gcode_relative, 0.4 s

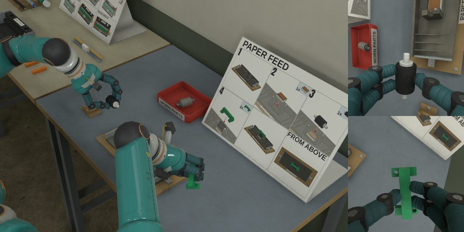R 559 -275 153, 64 -4 -77, 49 -75 45, 8, tips 0 -13 144, 12 11 145, -12 12 146. L 546 116 130, 54 -12 -83, -84 -6 -54, 22, tips 0 19 145, 12 -20 146, -12 -20 146. Base. Camera 91 -880 957, 44 64 -63, 83 -56 1

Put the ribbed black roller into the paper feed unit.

T1 G91 G1 X0.0 Y0.0 Z0.0 A0.0 B0.0 C0.0 S0.0
T2 G91 G1 X7.5 Y-92.2 Z-6.6 A3.4 B10.2 C1.8 S7.1
